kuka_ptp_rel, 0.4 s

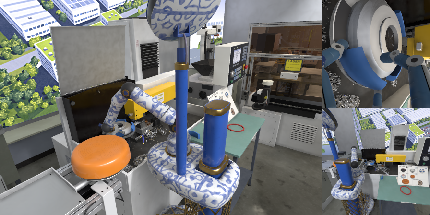R joints -23 50 -2 100 93 -50 15, 640 12 222, 55 -63 -55, -35 -77 53, 78, tips 0 -62 146, 14 8 140, -52 35 146. Torso joints 559. Base. Camera -496 816 947, 59 -71 -38, -78 -63 -4

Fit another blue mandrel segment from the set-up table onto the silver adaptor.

PTP_REL {A1 -0.10, A2 -0.48, A3 -0.58, A4 2.05, A5 -3.05, A6 1.71, A7 7.18}
GRIP(63.7)
